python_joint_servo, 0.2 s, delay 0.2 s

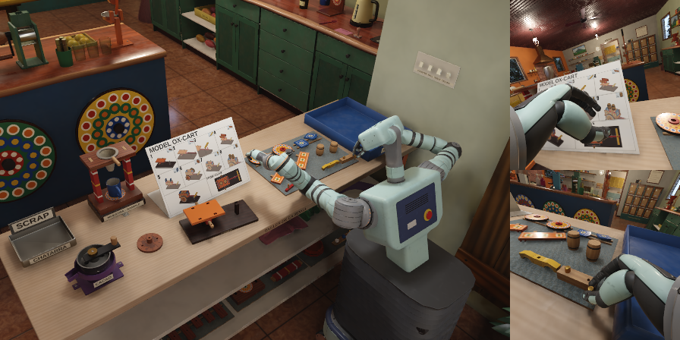R joints 31 84 2 130 -118 62 -133, 517 -225 840, 0 57 -82, 100 0 1, 3, tips 13 28 104, 13 52 106, 5 36 62. L joints 96 2 58 130 97 155 101, 578 345 997, 58 -30 -76, -77 -52 -38, 30, tips 13 -18 104, 18 -60 105, 3 -60 105. Torso joints 73. Base. Camera -628 1283 2088, 63 -49 -60, -59 -81 4
right.servo_j([0.543, 1.469, 0.028, 2.273, -2.062, 1.086, -2.317])
right.gripper.move(0.003)
right.move_thumb(0.013, 0.028, 0.104)
right.move_index(0.013, 0.052, 0.106)
right.move_middle(0.005, 0.036, 0.062)
left.servo_j([1.667, 0.028, 1.008, 2.268, 1.685, 2.703, 1.765])
left.gripper.move(0.030)
left.move_thumb(0.013, -0.018, 0.104)
left.move_index(0.018, -0.060, 0.105)
left.move_middle(0.003, -0.060, 0.105)
torso.move(0.073)
base.move(0.000, 0.000, 0.000)

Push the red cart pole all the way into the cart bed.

right.servo_j([0.542, 1.468, 0.026, 2.273, -2.062, 1.087, -2.317])
right.gripper.move(0.000)
right.move_thumb(0.013, 0.032, 0.103)
right.move_index(0.014, 0.045, 0.104)
right.move_middle(0.005, 0.036, 0.061)
left.move_index(0.018, -0.061, 0.105)
left.move_middle(0.004, -0.060, 0.105)
